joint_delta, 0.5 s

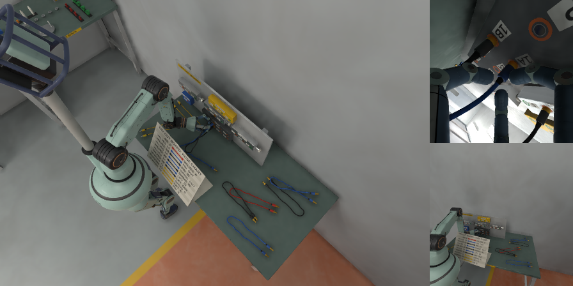R joints -11 63 115 57 -82 -16, 527 -100 861, 68 -71 -18, 34 9 94, 23, tips 0 -19 133, 17 10 133, -17 10 133. Torso joints 304. Base. Camera 21 -705 2278, 28 32 -90, 72 -70 -2

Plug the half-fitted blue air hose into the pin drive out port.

R469491518530494508499t500499500i500500500m500500500 B500500500
